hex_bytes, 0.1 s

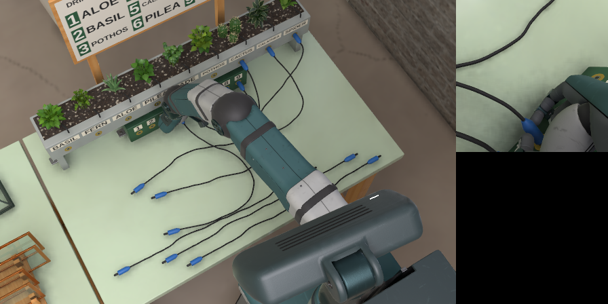R -149 1658 873, 32 76 57, -74 57 -35, 7, tips 19 31 106, 18 61 107, 6 45 61. Base. Camera 1684, -1 91 42, 100 1 0

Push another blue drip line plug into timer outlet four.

8238017EB7FD7A47B9E588008008007FA80D8038007F3827800800800
